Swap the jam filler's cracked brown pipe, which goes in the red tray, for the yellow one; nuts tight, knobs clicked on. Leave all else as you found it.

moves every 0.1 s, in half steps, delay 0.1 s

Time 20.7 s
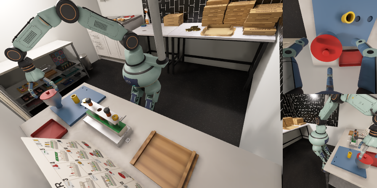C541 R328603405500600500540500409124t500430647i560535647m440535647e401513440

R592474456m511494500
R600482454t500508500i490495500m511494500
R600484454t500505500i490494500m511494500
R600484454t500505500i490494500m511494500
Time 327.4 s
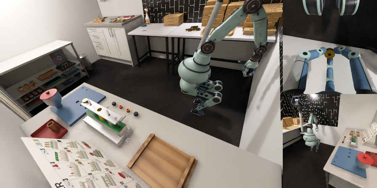C541 R714699503493600503583504556023t500481646i517510646m483510647e683560519

R505394499
R506392497499500497500
R506394497498500496500
R504396498498500496500
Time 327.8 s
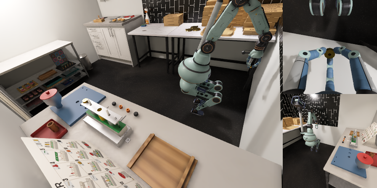C541 R715676502496600502583502556023t500481646i517510646m483510647e665549527

R506396497499500495500
R506408497
R504432498498500499500
R503456499498500499500
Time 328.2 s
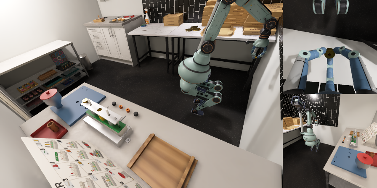C541 R716653502500600500583500556023t500481646i517510646m483510647e651544534

R503478499
hold
R500502500
hold
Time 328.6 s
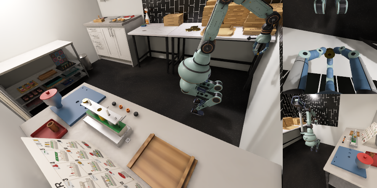C541 R716647502500600500583500556023t500481646i517510646m483510647e648543536

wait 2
R500498500
R500492500e499494502
R500482500e497486501
R500472500e497476501
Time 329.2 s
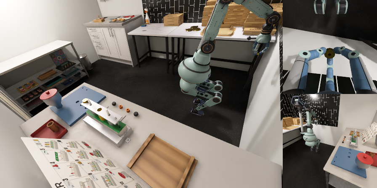C541 R716647502500600500583500556023t500481646i517510646m483510647e648543536

R497464501e497466501
R497454501e496458502
R500446500e494456503
R500446500e494456503
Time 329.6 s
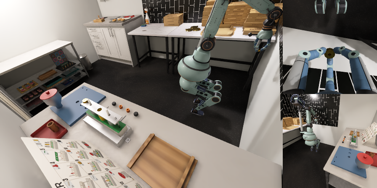C541 R716639502500600500583500556023t500481646i517510646m483510647e647536536

R500454500e497456501
R500460500e500456500
R501460498e500458500
R501460498e500458500
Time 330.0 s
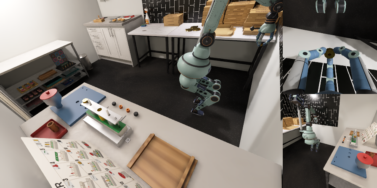C541 R715628502500600500583500556023t500481646i517510646m483510647e646527537

R500464500e501458498
R502462501e500458500
R502462501e500460500
R500462500e500460500
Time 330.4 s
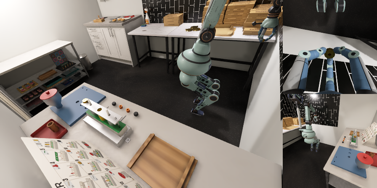C541 R716620502500600500583500556023t500481646i517510646m483510647e647518537

R501460498e500460500
R501460498e500460500
R500464500e500462500
R502460501e500460500
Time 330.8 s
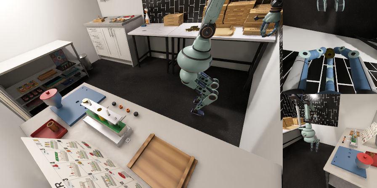C541 R716611502500600500583500556023t500481646i517510646m483510647e647509536

R503458499e500460500
R501460498e500460500
R500460500e500460500
R500458500e499460502
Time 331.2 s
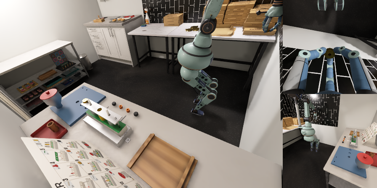C541 R716602502500600500583500556023t500481646i517510646m483510647e647500536

R500460500e500460500
R501460498e500460500
R501460498e500460500
R500460500e500458500
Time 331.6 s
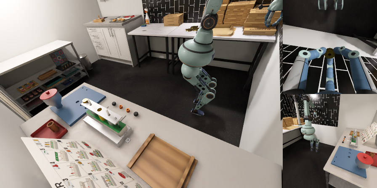C541 R716593502500600500583500556023t500481646i517510646m483510647e647492536

R500464500e503456499
R500472500e506456497
R499482502e505466499
R499490502e503484499
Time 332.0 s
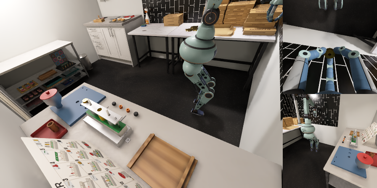C541 R716586502500600500583500556023t500481646i517510646m483510647e648483536

hold
hold
hold
hold
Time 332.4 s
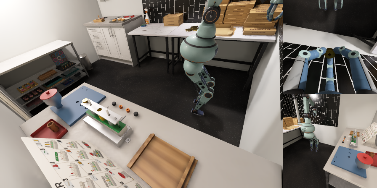C541 R716585502500600500583500556023t500481646i517510646m483510647e648480536

hold
hold
B500498498
B501496496
